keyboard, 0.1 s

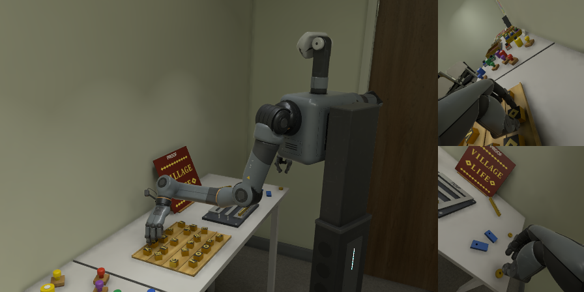R 358 687 2014, -1 100 1, -90 -2 44, 16, tips 17 31 124, 25 63 125, 6 63 125, -13 41 67. L -241 778 1402, -1 100 -3, 23 4 97, 9, tips 16 -28 124, 25 -65 125, 6 -44 70, -13 -40 61. Base. Camera 1613, 1 27 96, 100 -2 0

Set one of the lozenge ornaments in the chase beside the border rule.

L> r6 x9 middle 0 0 -2 ring 0 0 -2
